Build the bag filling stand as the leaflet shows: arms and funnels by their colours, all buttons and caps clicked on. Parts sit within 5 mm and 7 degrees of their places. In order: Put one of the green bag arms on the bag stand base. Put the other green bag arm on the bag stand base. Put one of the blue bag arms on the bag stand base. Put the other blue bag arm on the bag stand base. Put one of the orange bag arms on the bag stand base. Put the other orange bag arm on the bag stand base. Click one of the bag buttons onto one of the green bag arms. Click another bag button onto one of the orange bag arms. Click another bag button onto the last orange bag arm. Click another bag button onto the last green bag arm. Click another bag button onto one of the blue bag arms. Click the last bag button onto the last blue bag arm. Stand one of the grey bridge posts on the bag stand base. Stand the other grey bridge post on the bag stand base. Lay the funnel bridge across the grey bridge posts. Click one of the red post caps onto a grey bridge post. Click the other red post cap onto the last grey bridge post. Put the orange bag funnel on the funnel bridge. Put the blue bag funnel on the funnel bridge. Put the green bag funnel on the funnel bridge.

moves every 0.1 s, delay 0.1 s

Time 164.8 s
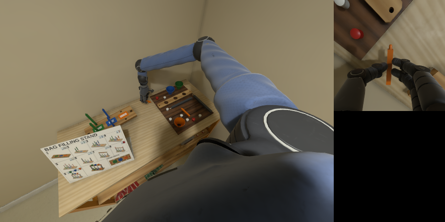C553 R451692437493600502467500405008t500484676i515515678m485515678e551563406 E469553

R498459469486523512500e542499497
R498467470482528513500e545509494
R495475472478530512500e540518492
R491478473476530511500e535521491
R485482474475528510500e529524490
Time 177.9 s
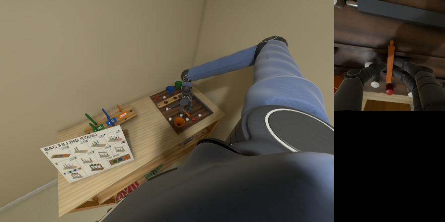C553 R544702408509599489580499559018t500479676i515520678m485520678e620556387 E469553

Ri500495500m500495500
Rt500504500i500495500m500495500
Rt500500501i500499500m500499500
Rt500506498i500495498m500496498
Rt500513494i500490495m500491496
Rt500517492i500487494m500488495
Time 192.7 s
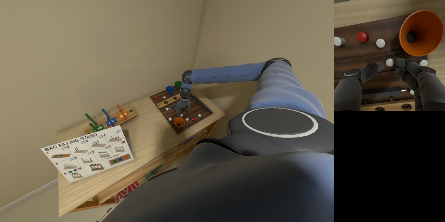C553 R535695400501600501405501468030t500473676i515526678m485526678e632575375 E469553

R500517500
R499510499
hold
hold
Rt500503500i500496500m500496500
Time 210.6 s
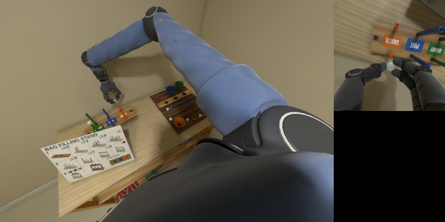C553 R393666413500600500429500430012t500482675i515518678m485516677e492534396 E469553

Ri500481492m500485494
hold
hold
hold
hold
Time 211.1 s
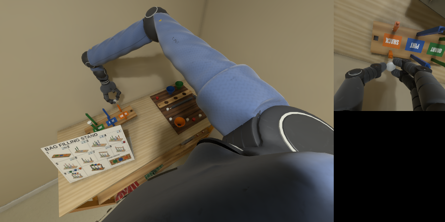C553 R393666413500600500429500430012t500482675i515518678m485516677e492534396 E469553

hold
hold
R500492498501493499500
R501486497502486497500
R501483496504477494500
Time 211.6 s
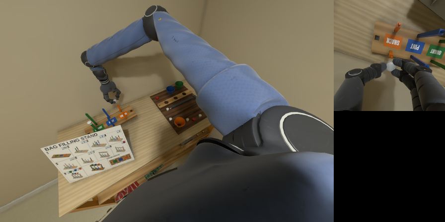C553 R394664413500600501434501425012t500482675i515518678m485516677e491533396 E469553

R500486495505469492500e473479484
R499487496504464491500e468476480
R500490496503463489500
R500490496503463488500e471491481
R501489496502463488500e474495483
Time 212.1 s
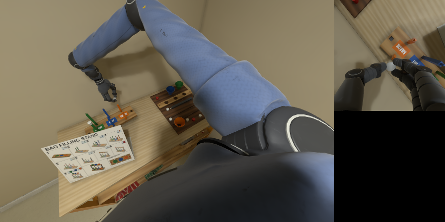C553 R394658412513599512489513401012t500482676i515518678m485516677e479520388 E469553

R502490496500464487500
R502492495500468487500
R501504495500478491500
R500517496500488495500
R500519499
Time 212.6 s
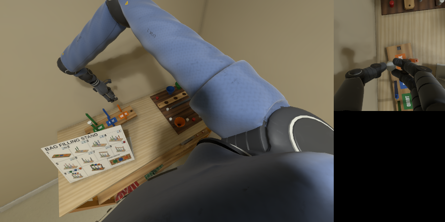C553 R395657411523595521543510410012t500482676i515518678m485516677e468515380 E469553

R500513499
R501505499
R501502498e500513503
hold
hold
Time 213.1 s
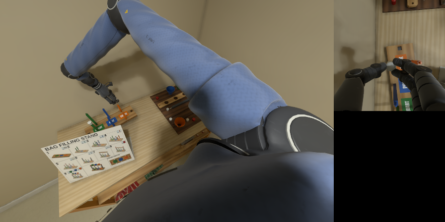C553 R396663411523595522545509411012t500482676i515518678m485516677e466520379 E469553

hold
R499499498
hold
hold
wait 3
R499499498
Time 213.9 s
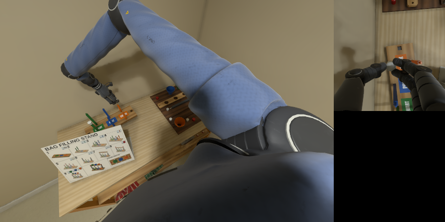C553 R395663411523595522545509411012t500482676i515518678m485516677e467521380 E469553

R499501498501500499500
R498503498
R498504498502500498500
R499503498
R499503497
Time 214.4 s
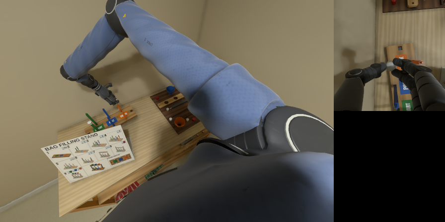C553 R395665411525594523545510411012t500482676i515518678m485516677e464523378 E469553

R500503498
R500504498
R500504498
R500504498
R500504499
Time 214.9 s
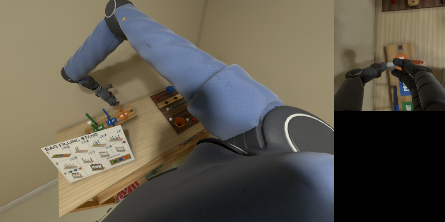C553 R395668411525594524545510411012t500482676i515518678m485516677e463525378 E469553

R500504499
R500504498
R500504498
R500503499
hold
